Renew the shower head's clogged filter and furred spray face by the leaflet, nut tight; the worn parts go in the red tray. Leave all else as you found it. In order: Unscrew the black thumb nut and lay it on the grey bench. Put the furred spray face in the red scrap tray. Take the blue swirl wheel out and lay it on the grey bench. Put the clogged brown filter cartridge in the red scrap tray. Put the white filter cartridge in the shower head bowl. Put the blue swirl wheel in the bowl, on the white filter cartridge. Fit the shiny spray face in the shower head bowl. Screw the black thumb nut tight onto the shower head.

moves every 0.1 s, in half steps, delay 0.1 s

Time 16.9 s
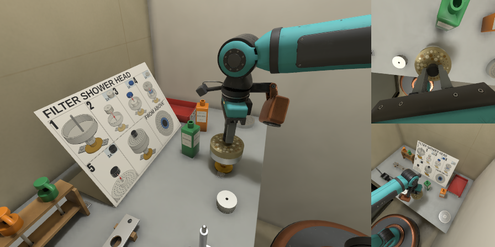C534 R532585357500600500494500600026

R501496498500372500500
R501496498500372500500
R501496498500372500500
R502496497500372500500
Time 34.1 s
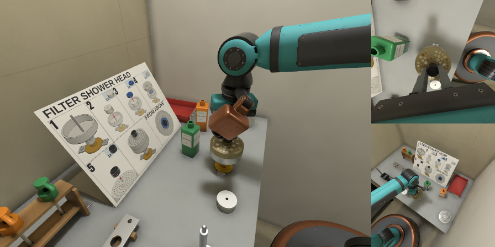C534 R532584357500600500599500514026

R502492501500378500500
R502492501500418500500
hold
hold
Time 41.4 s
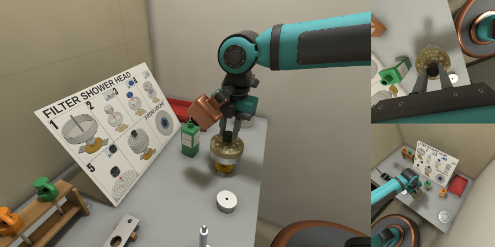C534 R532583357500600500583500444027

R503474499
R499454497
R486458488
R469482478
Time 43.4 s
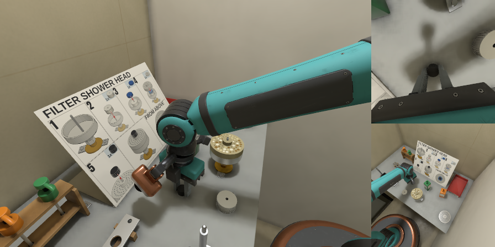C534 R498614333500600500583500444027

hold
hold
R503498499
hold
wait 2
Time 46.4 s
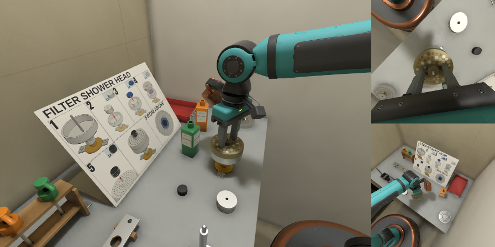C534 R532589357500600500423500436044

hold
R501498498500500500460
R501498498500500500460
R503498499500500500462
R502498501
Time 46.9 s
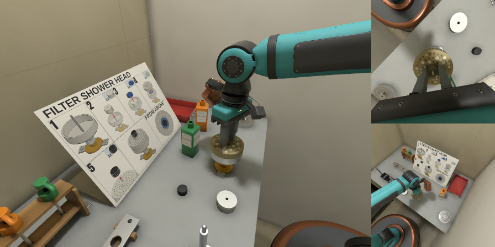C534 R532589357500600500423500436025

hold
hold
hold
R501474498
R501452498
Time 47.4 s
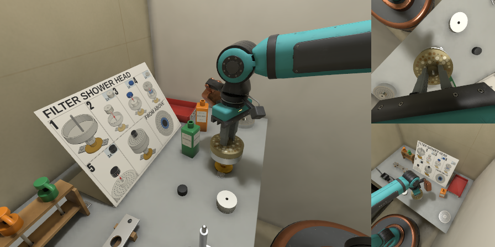C534 R532589357500600500423500436025

R501434498
R502432504502502501500
R498436527500510500500
R491444555500522500500
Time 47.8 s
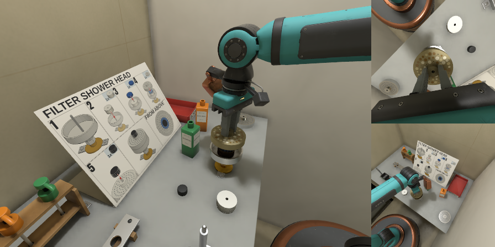C534 R532579357500600500423500436025

R483450585500538500500
R475452603500552500500
R470452612500562500500
R464456615501568498500
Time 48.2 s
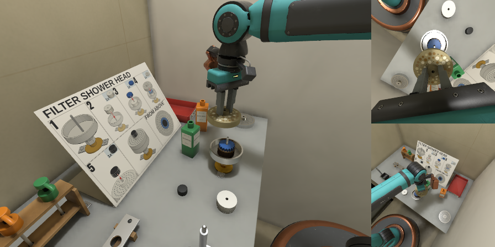C534 R529569371499600500411499455025

R458462614501572498500
R454466612503576499500
R448470611502580501500
R444474609502582501500
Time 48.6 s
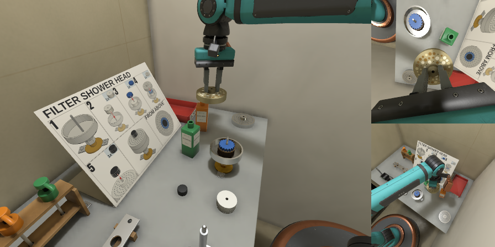C534 R521561393500600500400500500025

R438482608500582500500
R435490606500580500500
R429498604500576500500
R426506601500572500500
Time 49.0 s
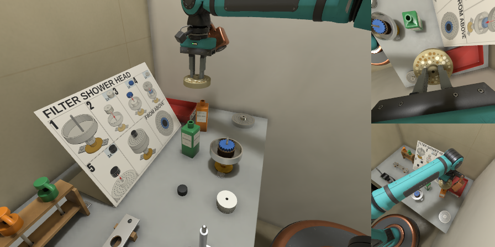C534 R509558414500600500414500551025

R424518597500566500500
R423530590500560500500
R424546581502548501500
R424562572502534501500
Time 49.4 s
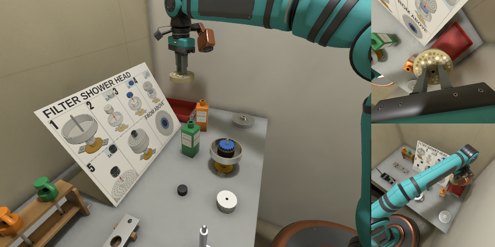C534 R495561433500600499445501583025

R432580558502518501500
R443596548500508500500
R458606533
R469610522
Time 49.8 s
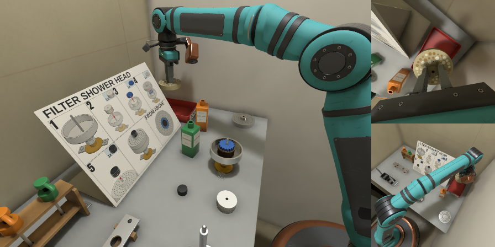C534 R481576445500600500459500591025

R483594509
R492572502
R500538500
R501514498
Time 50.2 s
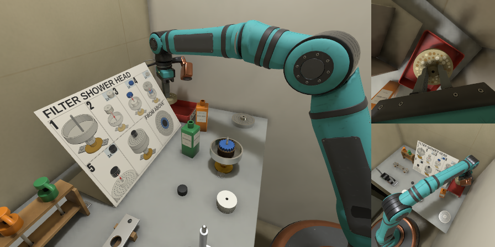C534 R477595448500600500459500591025

hold
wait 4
R500496496
hold
hold
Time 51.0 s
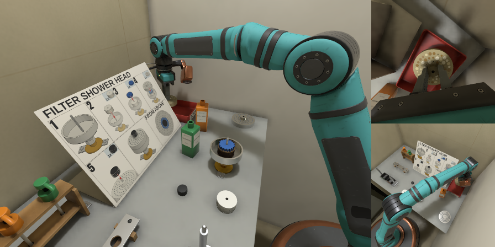C534 R477597448500600500459500591025

R501496498
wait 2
R500512500
R500530500
R499546502
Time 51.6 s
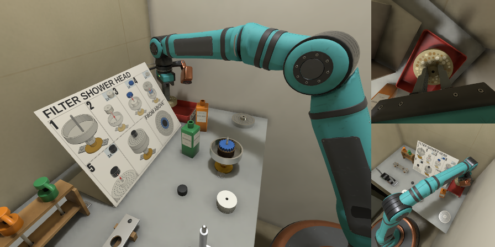C534 R477599449500600500459500591025

R500548500
R501540498
R502528497
R501512498
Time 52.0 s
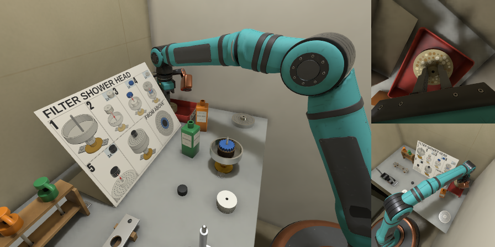C534 R477607449500600500459500591025

R501504498
hold
hold
R501498498500500500514
hold
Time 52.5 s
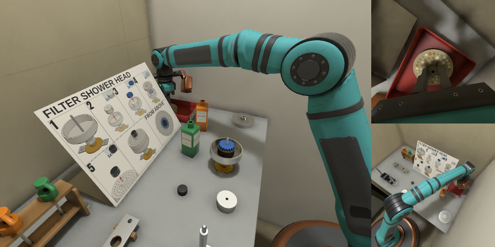C534 R477609449500600500459500591025

hold
hold
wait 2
R500476496
R500454496500500500523
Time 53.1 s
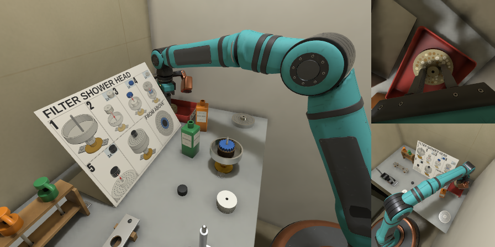C534 R477609449500600500459500591039

R503420495
R503400495
R506382490
R510376483
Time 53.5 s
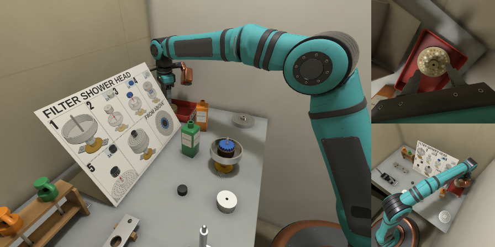C534 R477597449500600500459500591062

R517376471
R523380460
R530388448
R537398436
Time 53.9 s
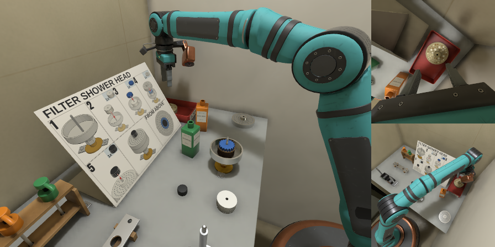C534 R480574444500600500459500591062

R548412421
R554430409
R559450398
R562468392
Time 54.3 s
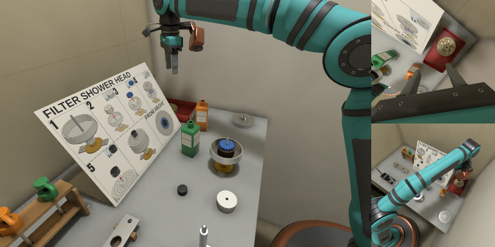C534 R488557431500600500459500591062

R563486391
R565498390
R564510392
R564520392
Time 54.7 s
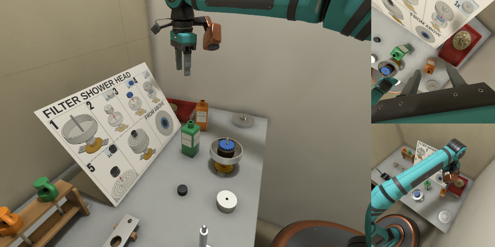C534 R500554411500600500459500591062

R563530393
R561536394
R561540397
R560544399
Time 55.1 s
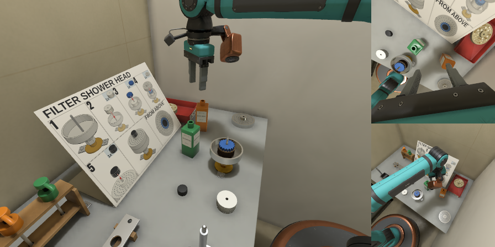C534 R512559391500600500459500591062

R559550400
R557554404
R556560406
R553562411
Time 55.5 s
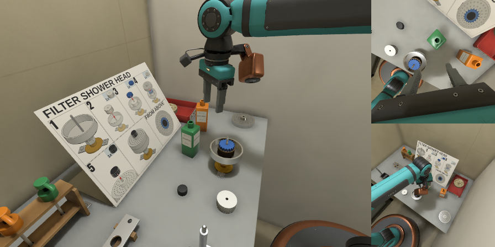C534 R523569372500600500459500591062

R544556428
R532544449
R518526473
hold
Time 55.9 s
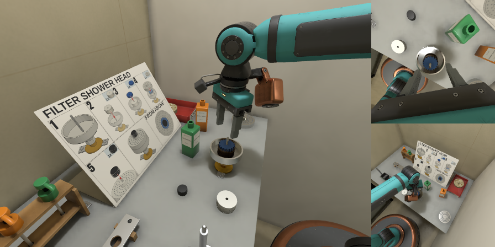C534 R531580358500600500459500591062

hold
hold
hold
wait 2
R502500501
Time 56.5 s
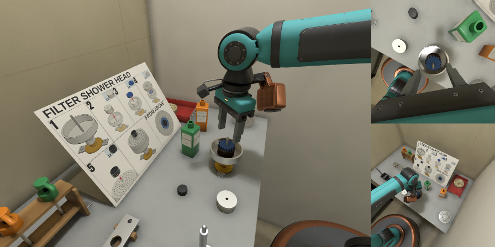C534 R532582357500600500459500591062

hold
hold
hold
R501522498
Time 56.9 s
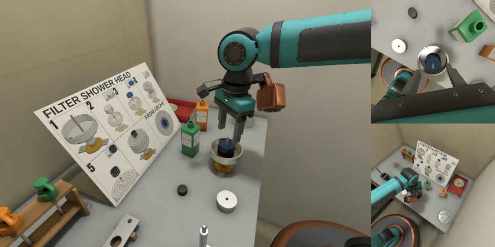C534 R532582357500600500459500591062

R501546498
R501554498
R503544499
R503524499
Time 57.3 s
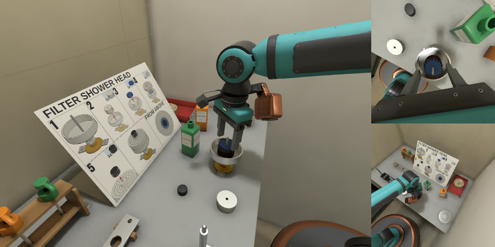C534 R532590357500600500459500591062

hold
R501500498
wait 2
R503498499500500500494
hold
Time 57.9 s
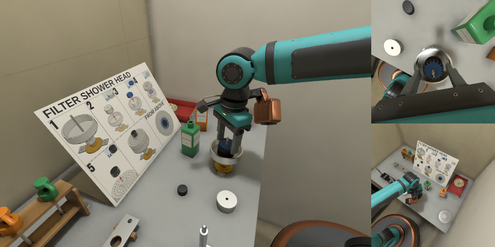C534 R532592357500600500459500591062

R501498498500500500494
hold
R500498500500500500494
hold
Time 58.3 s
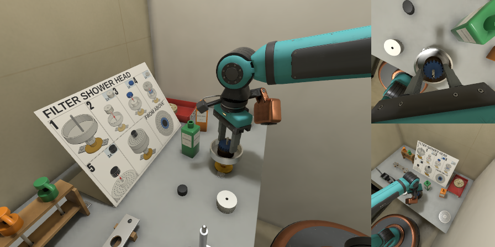C534 R532592357500600500459500591050

R503498499500500500494
hold
hold
hold
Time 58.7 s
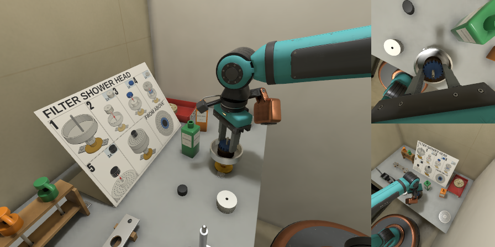C534 R532592357500600500459500591045

R500480500
R500462500
R501448498
R503444499
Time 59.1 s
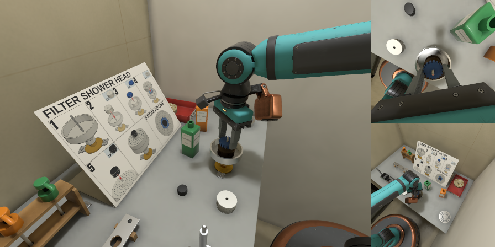C534 R532588357500600500459500591045

R503444499
R503448502
R516466512
R532490528
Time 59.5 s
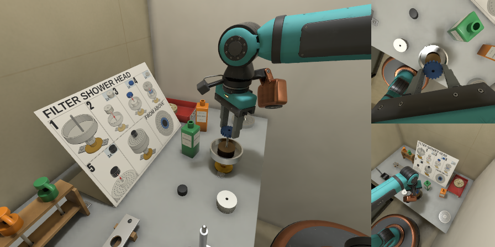C534 R532578357500600500459500591045

R555522545
R568548558
R574566563
R573576562
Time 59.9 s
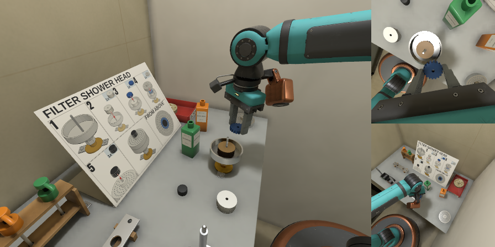C534 R542583366500600499459501591045

R567584559
R561590554
R551598543
R538598531
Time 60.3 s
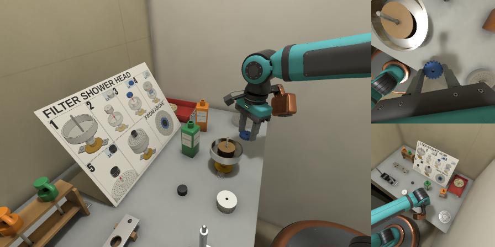C534 R554600377500600499459501591045

R522580517
R510554506
R503526499
hold
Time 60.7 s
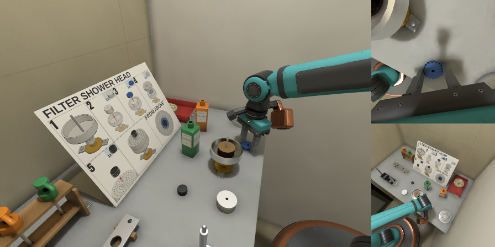C534 R558614380500600499459501591045

R501500498
hold
hold
R501500498502500501513
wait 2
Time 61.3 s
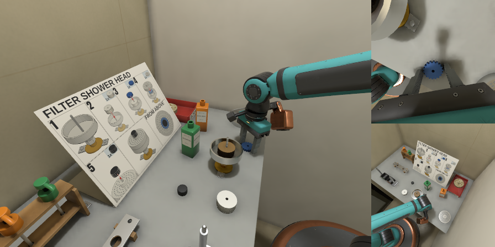C534 R558614380500600500459500591058

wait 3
R500480500
R499458497500496500500
R495428493500478500500
R487408486500456500500
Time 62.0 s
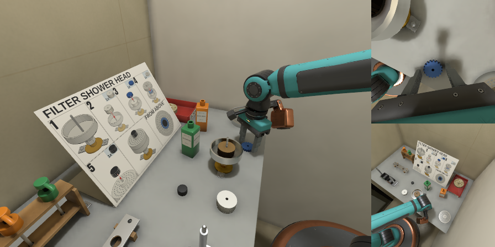C534 R558611380500600500458500591058

R476404477500438500500
R467410469500428500500
R457424462500422500500
R451436456500420500500
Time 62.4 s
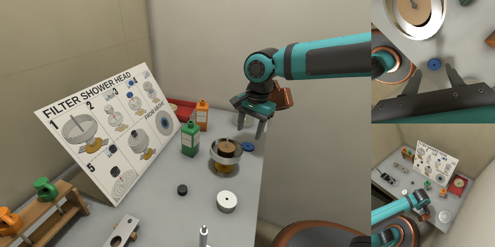C534 R554595376500600500429500571058

R447448449499420502500
R441454446499422502500
R435462440499426502500
R432474438500430500500
